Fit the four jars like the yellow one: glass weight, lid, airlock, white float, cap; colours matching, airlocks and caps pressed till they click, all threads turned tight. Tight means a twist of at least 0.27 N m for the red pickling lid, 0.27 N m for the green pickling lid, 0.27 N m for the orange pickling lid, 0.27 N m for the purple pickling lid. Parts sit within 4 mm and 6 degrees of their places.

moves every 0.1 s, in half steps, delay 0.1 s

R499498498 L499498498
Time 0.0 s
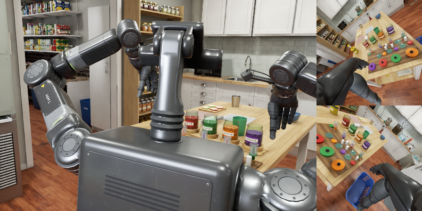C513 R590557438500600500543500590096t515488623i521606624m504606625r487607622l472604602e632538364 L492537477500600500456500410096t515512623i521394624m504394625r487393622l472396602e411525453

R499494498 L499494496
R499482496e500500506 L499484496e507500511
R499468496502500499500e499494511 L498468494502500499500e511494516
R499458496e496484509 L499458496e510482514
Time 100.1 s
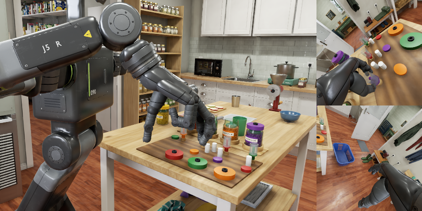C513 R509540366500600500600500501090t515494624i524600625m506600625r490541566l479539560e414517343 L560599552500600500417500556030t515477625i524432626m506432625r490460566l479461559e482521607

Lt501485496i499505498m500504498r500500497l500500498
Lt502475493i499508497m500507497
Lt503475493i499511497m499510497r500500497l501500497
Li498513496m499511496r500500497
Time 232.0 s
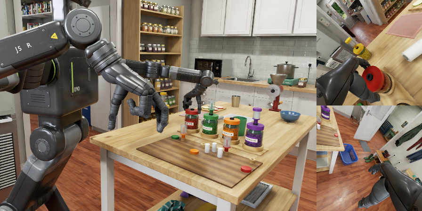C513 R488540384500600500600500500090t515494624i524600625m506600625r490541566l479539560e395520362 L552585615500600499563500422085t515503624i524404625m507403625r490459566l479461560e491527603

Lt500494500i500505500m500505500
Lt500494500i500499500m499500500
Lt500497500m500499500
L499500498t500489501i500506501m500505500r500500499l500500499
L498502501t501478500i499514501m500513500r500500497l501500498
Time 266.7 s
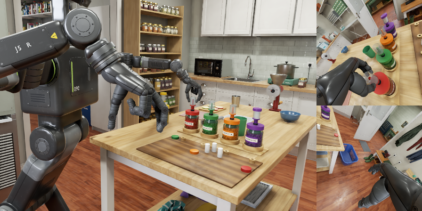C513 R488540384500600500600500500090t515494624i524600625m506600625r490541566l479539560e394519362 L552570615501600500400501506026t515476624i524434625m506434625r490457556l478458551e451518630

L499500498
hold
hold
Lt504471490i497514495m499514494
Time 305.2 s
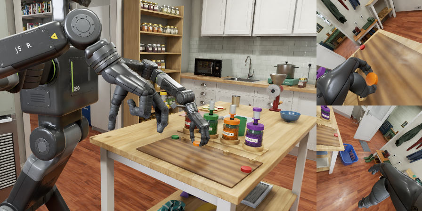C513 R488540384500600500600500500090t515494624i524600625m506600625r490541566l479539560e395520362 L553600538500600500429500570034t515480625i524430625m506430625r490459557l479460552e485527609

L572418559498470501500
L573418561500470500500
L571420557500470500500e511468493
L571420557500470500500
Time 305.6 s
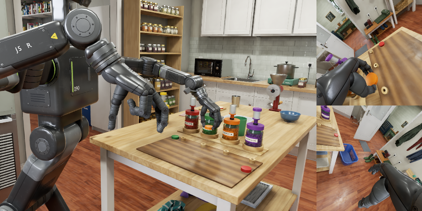C513 R489540384500600500600500500090t515494624i524600625m506600625r490541566l479539560e395520362 L566586548500600500417500556034t515480625i524430625m506430625r490458556l478459551e485523610

L571418557502470499500
L571420557502472499500
L572420559502472499500
L572420559500470500500
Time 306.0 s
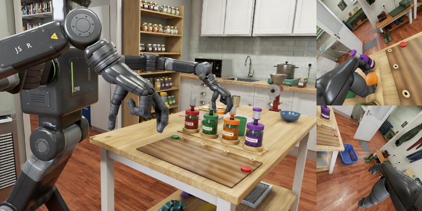C513 R489540384500600500600500500090t515494624i524600625m506600625r490541566l479539560e395520362 L581569560500600500407500537034t515480625i524430625m506430625r490458556l478459551e489517606

L570422558500470500500
L564444553499472498500
L554472546501478498500
L535506528502486499500
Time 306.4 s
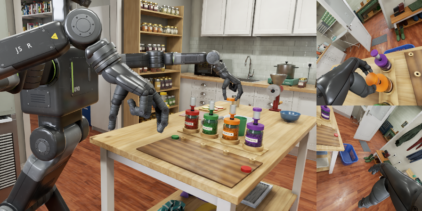C513 R489540384500600500600500500090t515494624i524600625m506600625r490541566l479539560e395520362 L597556573500600499401500516034t515480625i524430625m506430625r490458556l478459551e497513595

L513524511
L501524504
hold
hold
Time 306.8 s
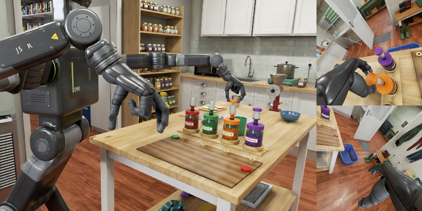C513 R489540384500600500600500500090t515494624i524600625m506600625r490541566l479539560e395520362 L599560574499600500401499514034t515480625i524430625m506430625r490458556l478459551e498514593

hold
hold
hold
L498498499
hold
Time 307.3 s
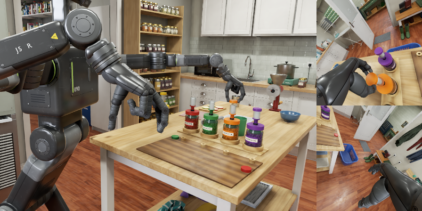C513 R489540384500600500600500500090t515494624i524600625m506600625r490541566l479539560e395520362 L599560574500600500401500514034t515480625i524430625m506430625r490458556l478459551e498514593

hold
L498496501
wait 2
L498504499
L497510497501498498500
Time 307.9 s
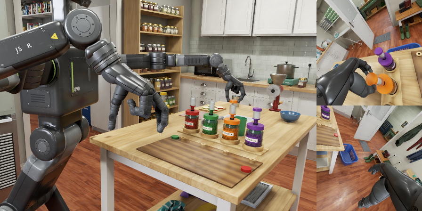C513 R489540384500600500600500500090t515494624i524600625m506600625r490541566l479539560e395520362 L599560574500600500401500514034t515480625i524430625m506430625r490458556l478459551e498514593

L498516499
L498516499e501502502
L498514501e502502499
L498508501e502500499
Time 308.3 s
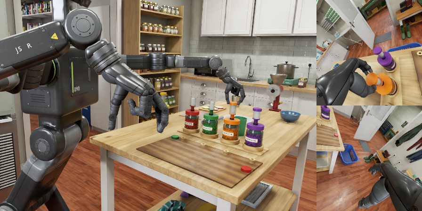C513 R489540384500600500600500500090t515494624i524600625m506600625r490541566l479539560e394519362 L599563573501600500401500513034t515480625i524430625m506430625r490458556l478459551e498515594

hold
L498498501
hold
hold
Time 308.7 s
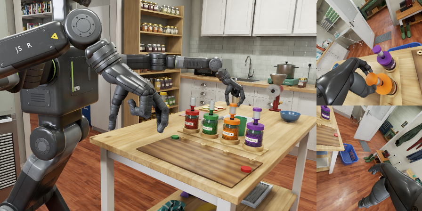C513 R489540384500600500600500500090t515494624i524600625m506600625r490541566l479539560e395519362 L599565573501600500401501513034t515480625i524430625m506430625r490458556l478459551e498515594

Lt501480495i498510497m501510496l500500501
Lt503468490i497517495m500516494r500500501
Lt504458484i497521493m500520491
L498502501t504458483r500499500
L498506501t504458483i498522493m499521491
L498510501l500500499
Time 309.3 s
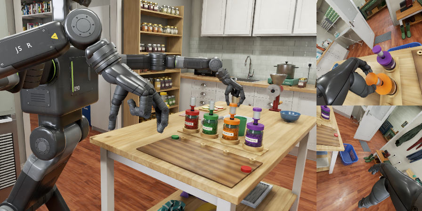C513 R489540384500600500600500500090t515494624i524600625m506600625r490541566l479539560e395519362 L599565573501600500401501513033t515479624i523431625m507431625r490457557l478459552e498516594

L498512501
L498516501
L498518501
L499522502
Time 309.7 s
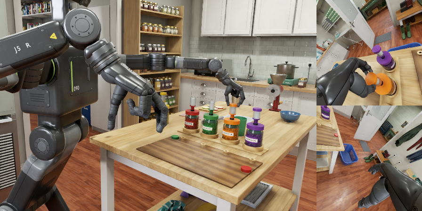C513 R488540384500600500600500500090t515494624i524600625m506600625r490541566l479539560e395519362 L599565573501600500401501513032t514478624i524431625m506431625r490457556l478459551e498516594

L499526502
L499530502
L502502501500500500500
L501500502501500502500t506458483i497520493m500520492
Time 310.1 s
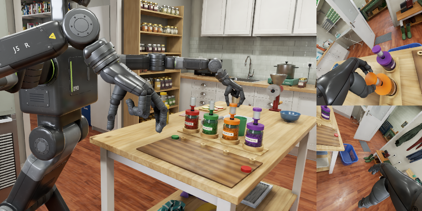C513 R488540384500600500600500500090t515494624i524600625m506600625r490541566l479539560e394519362 L598566573502600500401502513032t513478624i524432625m506431625r490457556l478459551e498516594

hold
hold
hold
hold
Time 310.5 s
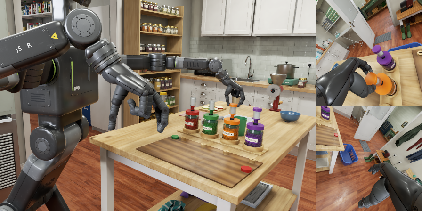C513 R489540384500600500600500500090t515494624i524600625m506600625r490541566l479539560e395519362 L599565573501600500401501513032t514479624i525432625m507431625r490457556l478459551e498516594

L498500501501502502500t504463487i497517495m498517494
Lt502484497i499507499m499508498
L498498501t500501500i500499500m501500500
L498496501t500501500m501499500
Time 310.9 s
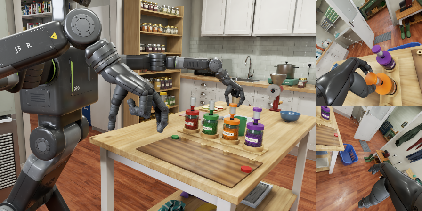C513 R489540384500600500600500500090t515494624i524600625m506600625r490541566l479539560e395519362 L599565573500600500401500513033t514479624i525431625m506431625r490457556l478459551e498516593

Lt500501500i500498500m501498500
L498492501t500501500i500498500m500498500
L498472501t500504500i500496500m500496500
L494448502t501508499i499491500m500490500r500500503l500501501
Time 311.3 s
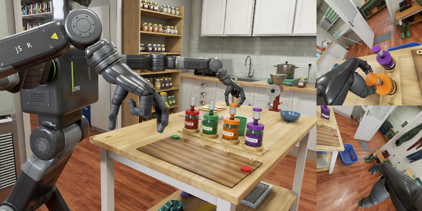C513 R489540384500600500600500500090t515494624i524600625m506600625r490541566l479539560e395519362 L599565573500600500401500514039t514482625i525428625m507428625r490457556l478459551e498515593

L473438514500502500500t501508500i499490500m500490500r500502506l501502505
L445446527500506500500t501505500m499494500r500504505l501501504
L423470544500508500500t500501500r500502505l501501506
L415494546501508502500r500500503e430496579
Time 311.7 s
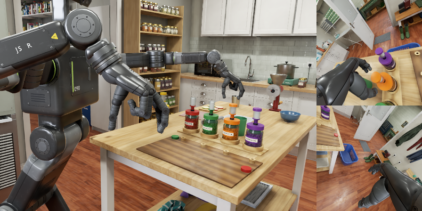C513 R489540384500600500600500500090t515494624i524600625m506600625r490541566l479539560e394519362 L594555576500600501401500515056t515490624i524419625m507418625r490459561l478460554e494512600

L419508545499506502500t500499500r500499503l500501504
L428510538499506502500r500500502l500500502
L445508527
L462504519500504500500r500501501
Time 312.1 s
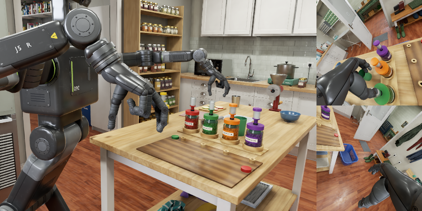C513 R488540384500600500600500500090t515494624i524600625m506600625r490541566l479539560e395519362 L578555585500600500402500520056t515489624i524418625m506418625r490459565l478461559e480513614

L480500510
hold
hold
L499498498
